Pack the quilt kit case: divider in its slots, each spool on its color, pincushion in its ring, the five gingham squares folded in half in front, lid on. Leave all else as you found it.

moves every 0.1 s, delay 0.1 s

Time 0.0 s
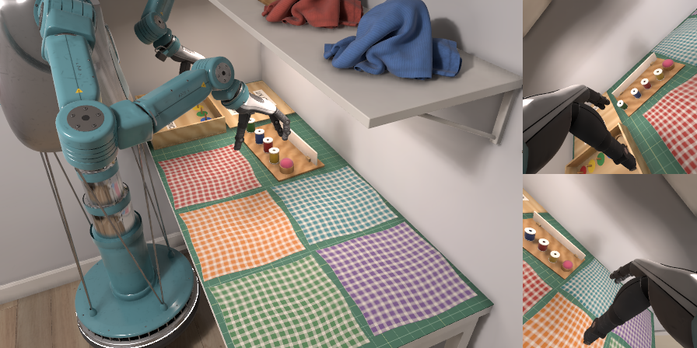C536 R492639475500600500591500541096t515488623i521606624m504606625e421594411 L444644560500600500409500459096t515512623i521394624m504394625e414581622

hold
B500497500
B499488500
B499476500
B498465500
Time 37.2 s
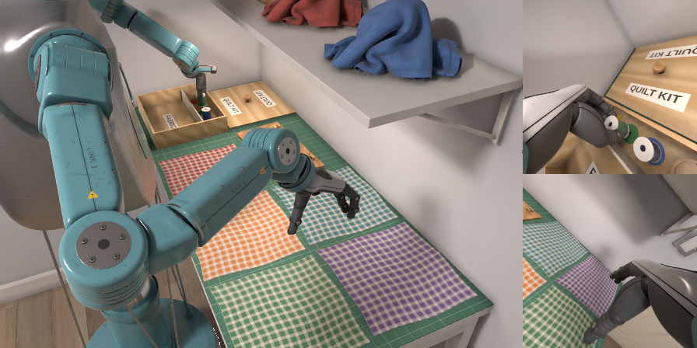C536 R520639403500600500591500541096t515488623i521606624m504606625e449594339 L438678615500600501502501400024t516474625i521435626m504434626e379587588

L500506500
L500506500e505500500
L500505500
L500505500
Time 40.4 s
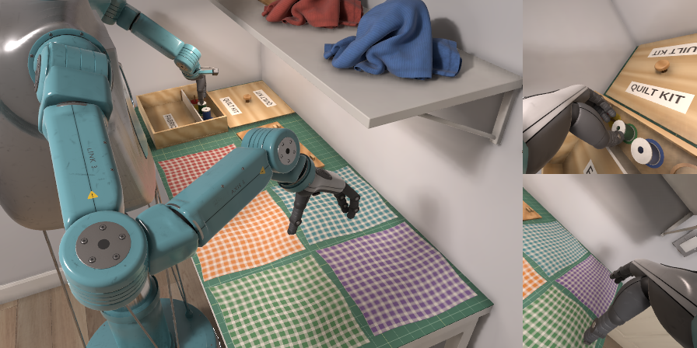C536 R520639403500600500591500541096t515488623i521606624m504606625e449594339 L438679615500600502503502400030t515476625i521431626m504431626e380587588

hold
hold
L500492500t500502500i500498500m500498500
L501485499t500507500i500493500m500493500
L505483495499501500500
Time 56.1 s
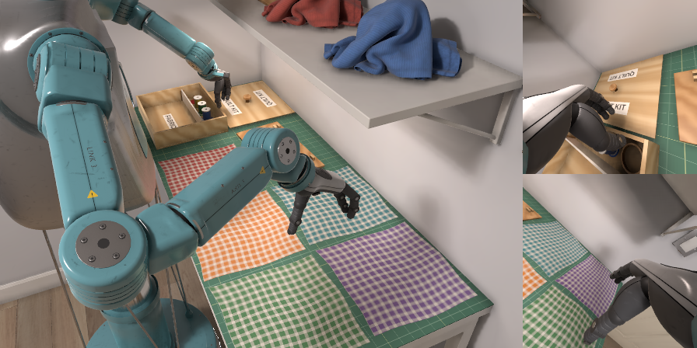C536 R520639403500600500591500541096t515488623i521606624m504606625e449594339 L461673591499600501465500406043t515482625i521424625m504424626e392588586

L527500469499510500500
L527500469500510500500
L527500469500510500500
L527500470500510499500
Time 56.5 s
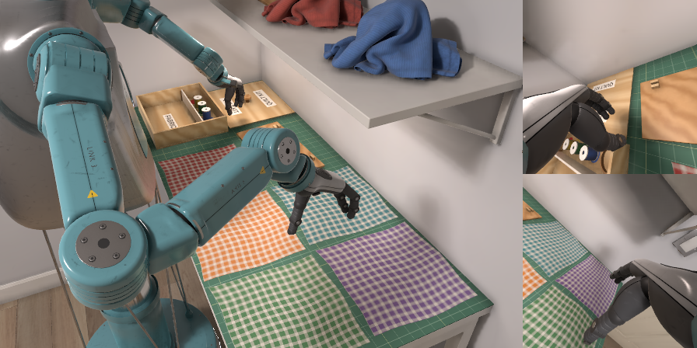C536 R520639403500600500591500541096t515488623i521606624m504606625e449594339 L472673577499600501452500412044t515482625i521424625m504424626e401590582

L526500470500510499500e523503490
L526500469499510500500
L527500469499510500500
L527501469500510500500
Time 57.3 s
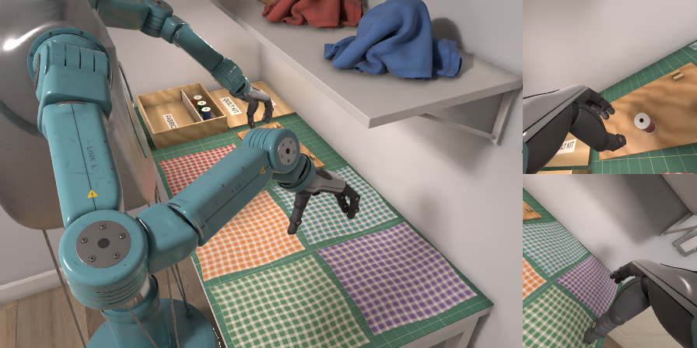C536 R520639403500600500591500541096t515488623i521606624m504606625e449594339 L493673552499600500428499431044t515482625i521424625m504424626e419593571

L516514481500505499500
L510521489
L504524495
L501521499500500500500
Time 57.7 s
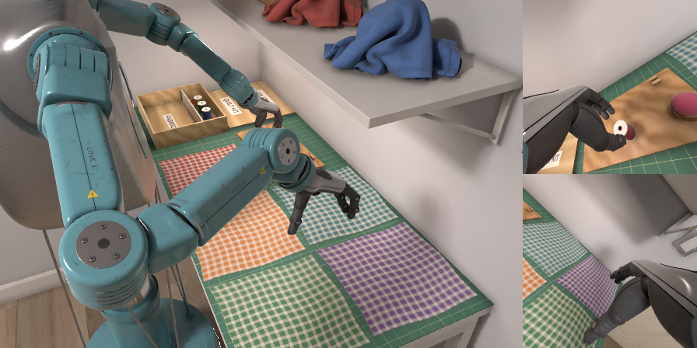C536 R520639403500600500591500541096t515488623i521606624m504606625e449594339 L497681546500600500425500434044t515482625i521424625m504424626e423599565

L500515500
L499508500
hold
hold
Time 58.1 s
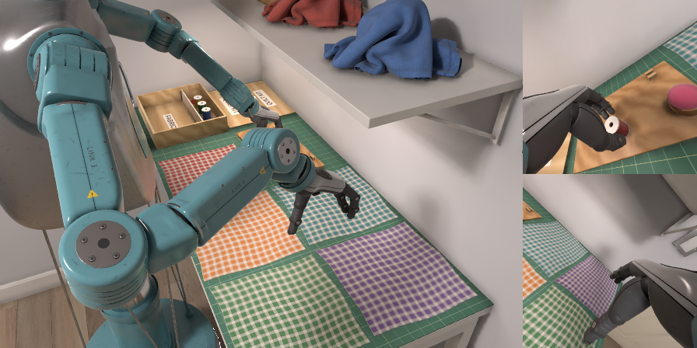C536 R520639403500600500591500541096t515488623i521606624m504606625e449594339 L497685546500600500425500434044t515482625i521424625m504424626e424601563

Lt500495500i500503500m500504500
Lt500493500i500505500m500506500
Lm500506500
Lt500494499i500505500m500506499
Lt500495499i500505500m500506499
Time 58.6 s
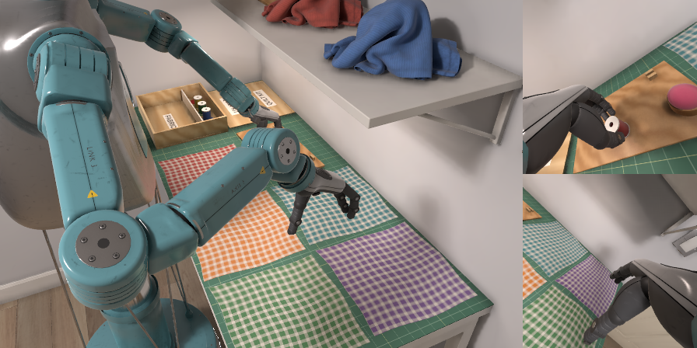C536 R520639403500600500591500541096t515488623i521606624m504606625e449594339 L497685546500600500425500434032t515476625i521429625m504429626e423601563

Lt500496500i500505500m500506500
Lt500502500i500505500m499500500
Li500505500m500499500
Lt500497499i500501499m500502499
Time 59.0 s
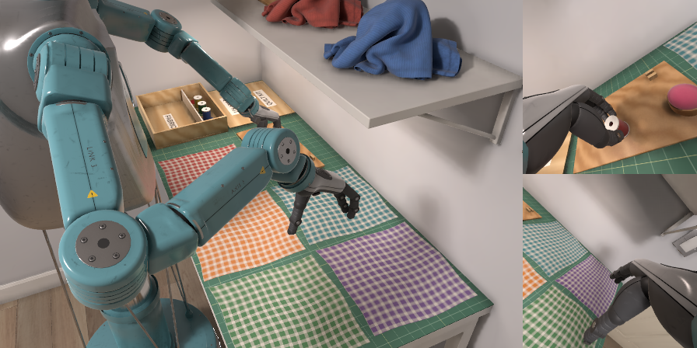C536 R520639403500600500591500541096t515488623i521606624m504606625e449594339 L497685546500600500425500434027t515475624i522434626m504433626e423601563

Lt501491498i499502499m501504499
Li499501499
Lt500494500m500502500
Lt500494499i500503499m500503499
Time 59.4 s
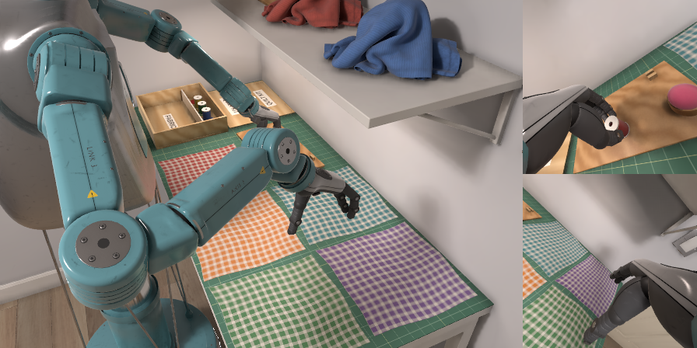C536 R520639403500600500591500541096t515488623i521606624m504606625e449594339 L497685546500600500425500434024t516473624i521434625m504434625e423601563

Lt500493499i500504499
hold
hold
L500494500e502494503
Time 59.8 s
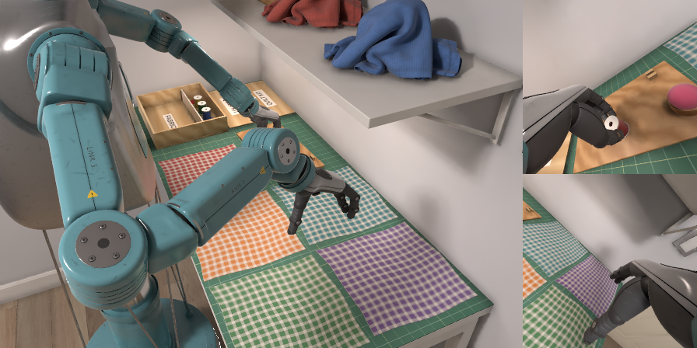C536 R520639403500600500591500541096t515488623i521606624m504606625e449594339 L497685546500600500425500434024t516473624i521434625m504434625e423601563

L500486500
L501477500
L499472501
L495469507
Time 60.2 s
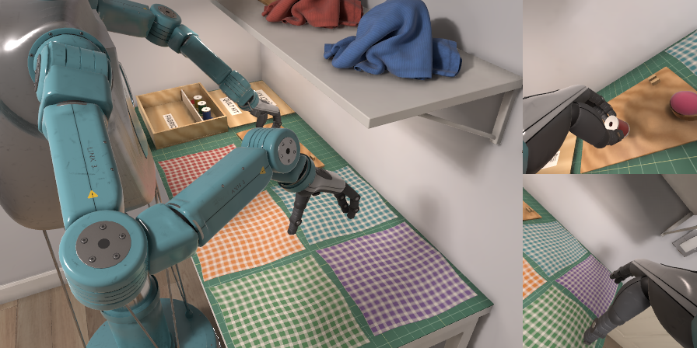C536 R520639403500600500591500541096t515488623i521606624m504606625e449594339 L497677546500600500425500434024t516473624i521434625m504434625e423596567

L489470514
L484480520500497500500e484484518
L480490524500494500500t500492498i500504499m500504499e483489516
L477498528500493501500t500491498e479493516
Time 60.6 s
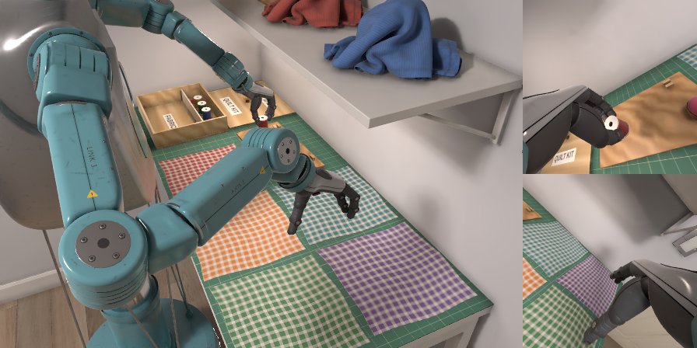C536 R520639403500600500591500541096t515488623i521606624m504606625e449594339 L491668554500600500428500431024t516473624i521434625m504434625e417590574

L475500531500494501500i500505499e476495516
L474500532500494500500e474495515
L474500531500494500500e473495513
L474500531500494500500e474495512
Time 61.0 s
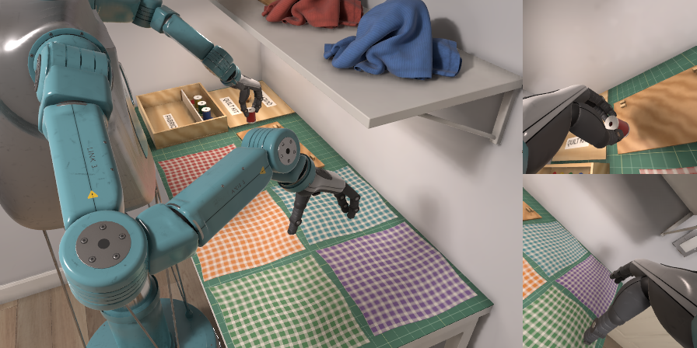C536 R520639403500600500591500541096t515488623i521606624m504606625e449594339 L481668567500600500434500425024t516473624i521434625m504434625e406588581

L475500532500494500500e474494511
L474500532500494500500e474494510
L474500532500494501500e475494508
L474500532500494501500e475494507
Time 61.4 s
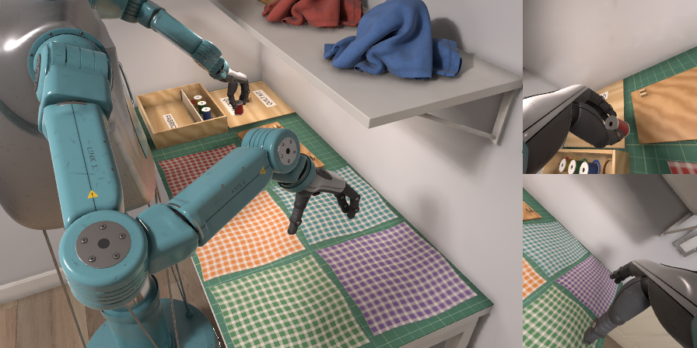C536 R520639403500600500591500541096t515488623i521606624m504606625e449594339 L471668581500600500441500419024t516473624i521434625m504434625e395585586

L474500532500494500500e475493506
L474500531500494500500e476493505
L474500531500494500500e477494504
L474500531500494500500e478495503
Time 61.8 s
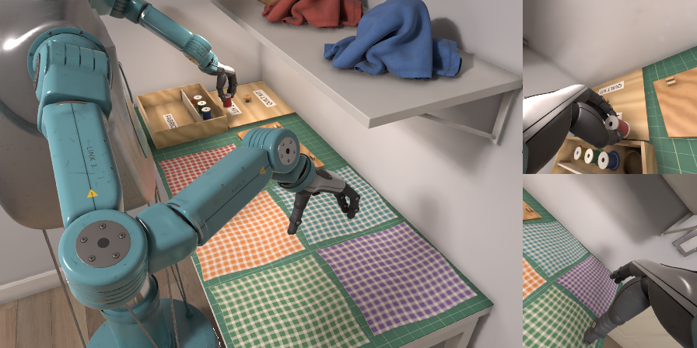C536 R520639403500600500591500541096t515488623i521606624m504606625e449594339 L460668595500600500448500415024t516473624i521434625m504434625e385583588

L474500532500494500500e479495502
L475500532500494500500e481493502
L474500531500494500500
L474500531501495500500
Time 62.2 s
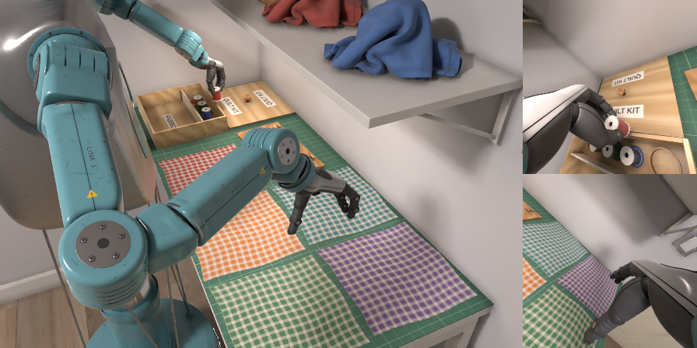C536 R520640403500600500591500541096t515488623i521606624m504606625e449594339 L450668609500600500456499410024t516473624i521434625m504434625e377580590

L474500532501494500500
L474500532500494500500
L475500532500494500500
L475500531500494500500
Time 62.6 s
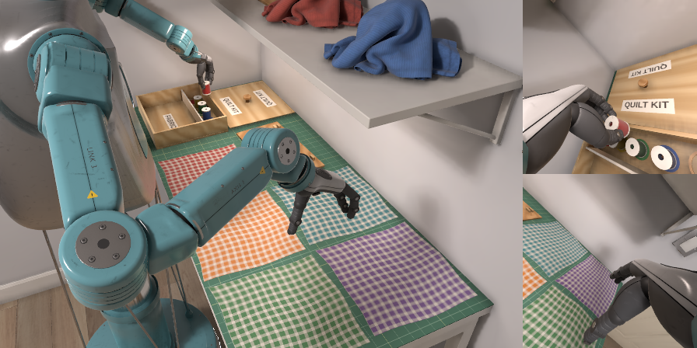C536 R520639403500600500591500541096t515488623i521606624m504606625e449594339 L440668623500600500463500407024t516473624i521434625m504434625e370579590

L474500531500494500500
L475500530500494500500
L478502527501494500500
L484510519501496500500t499491498m500505498
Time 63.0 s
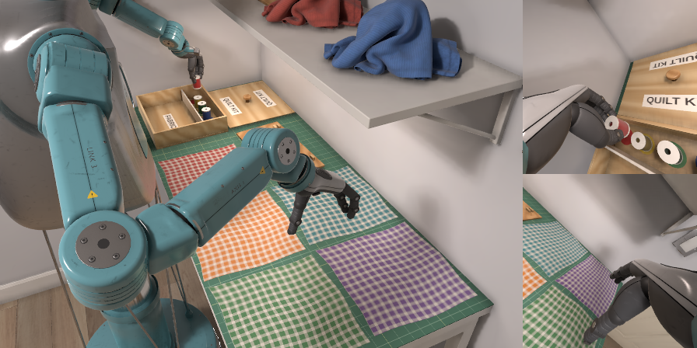C536 R520639403500600500591500541096t515488623i521606624m504606625e449594339 L430668635500600500472500404024t516473624i521434625m504434625e367578589

L490518512
L496521506
L499517502e510507500
L500509500e506502500
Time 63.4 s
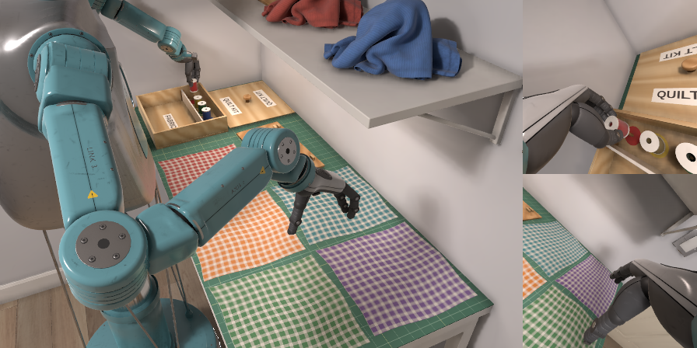C536 R520639403500600500591500541096t515488623i521606624m504606625e449594339 L427676639500600500473500404023t515473624i521435625m504434625e370581589

Le502500500
hold
L500501500t500490497
hold
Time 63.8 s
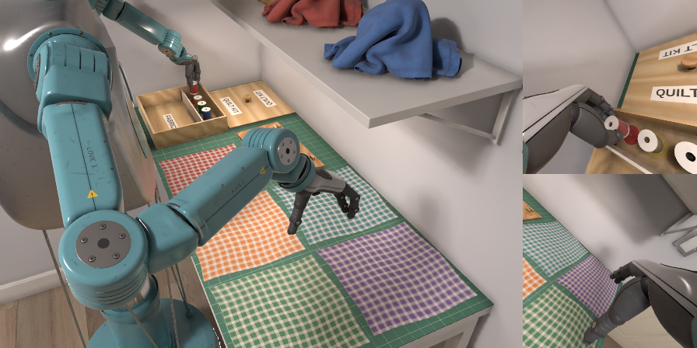C536 R520639403500600500591500541096t515488623i521606624m504606625e449594339 L427676639500600500473500404023t515473624i521435625m504434625e371581589

L500500500
L500501499
L499503499500500501500
L499505499500500502500
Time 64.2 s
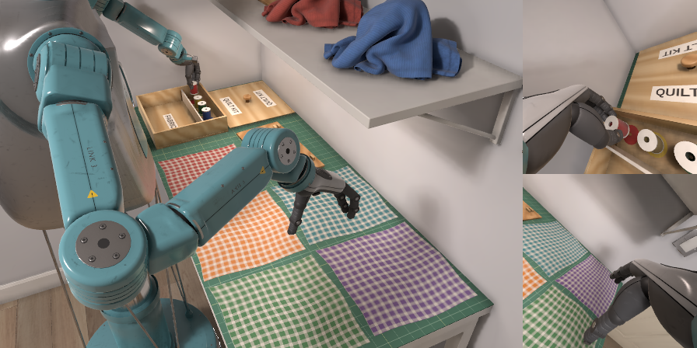C536 R520639403500600500591500541096t515488623i521606624m504606625e449594339 L427677639499600500473500404023t515473624i521435625m504434625e371582589

L500506499
L500506499
L500506500
L500506500
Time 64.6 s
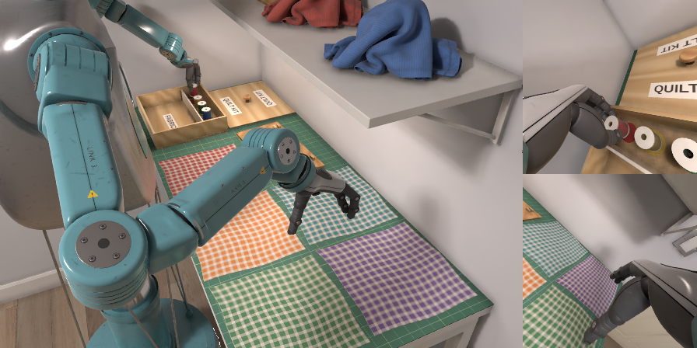C536 R520639403500600500591500541096t515488623i521606624m504606625e449594339 L427680638498600501473500404023t515473624i521435625m504434625e373583589

L500506500
L500506500
L500505500
L499506500
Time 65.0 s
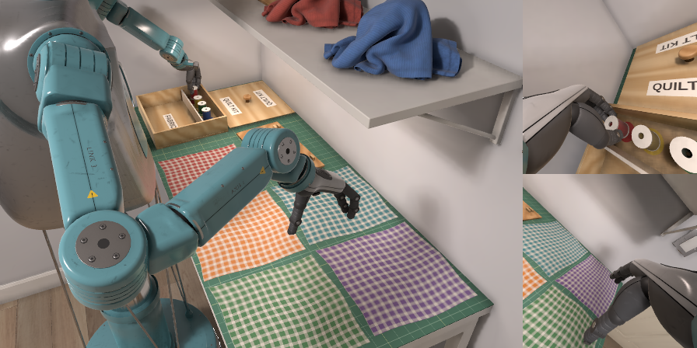C536 R520639403500600500591500541096t515488623i521606624m504606625e449594339 L427682638498600501473500404023t515473624i521435625m504434625e374585589

L499506501
L500500501
L499499501
L499499501
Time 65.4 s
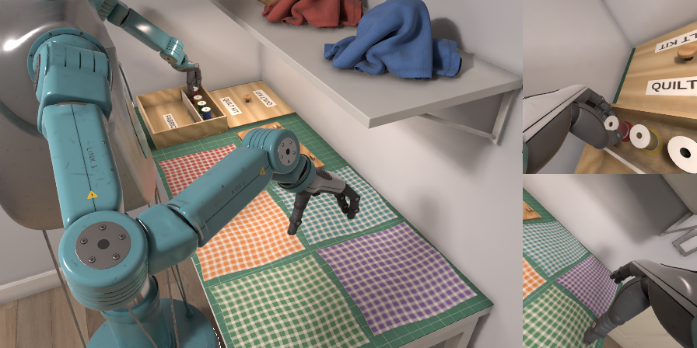C536 R520639403500600500591500541096t515488623i521606624m504606625e449594339 L428682638498600501473500404023t515473624i521435625m504435625e374585589

hold
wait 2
Lt500492499i500503500
Lt500497500i500501500m500501500
Lt500501500i500499500m500499500
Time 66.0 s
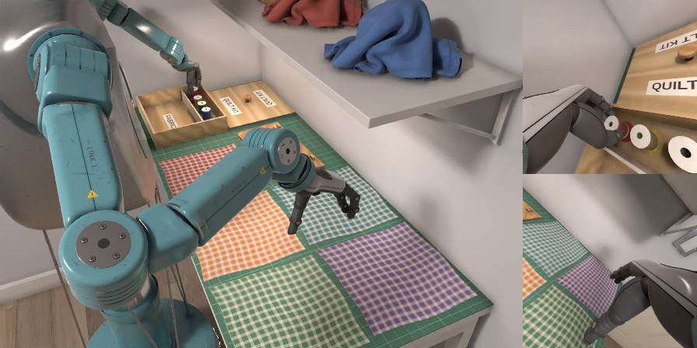C536 R520639403500600500591500541096t515488623i521606624m504606625e449594339 L427682638498600501473500404024t515474624i521435625m504435625e374585589

hold
L499500501t500501500i500498500m500497500
hold
hold
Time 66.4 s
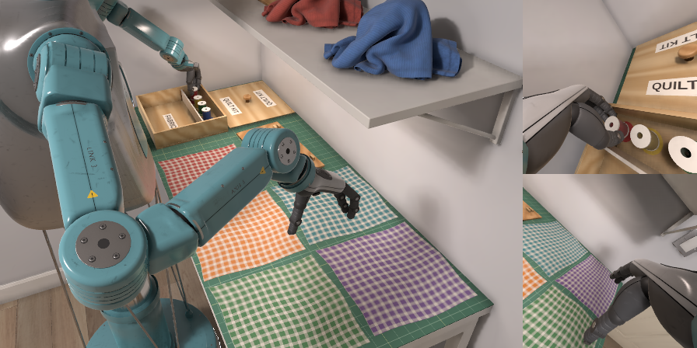C536 R520639403500600500591500541096t515488623i521606624m504606625e449594339 L427682638498600501473500404027t515476624i521433625m504434625e374585589

Lt500500499
Lm500497500
L500498500
L500495500
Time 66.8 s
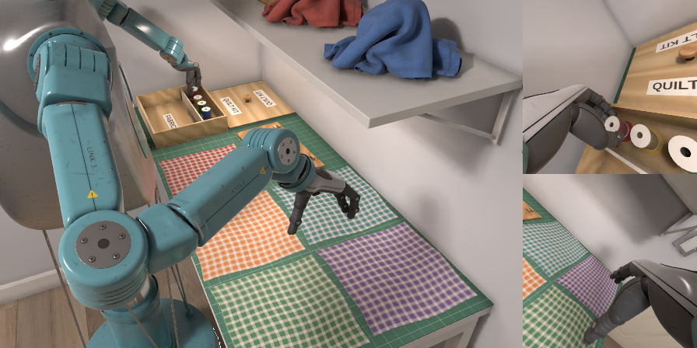C536 R520639403500600500591500541096t515488623i521606624m504606625e449594339 L427682638498600501473500404028t515476624i522433625m504434624e374585589

L500492500m499497501
L500491500t500499501i500499500
L501490500t500500501i500498500m500499501
L501491500
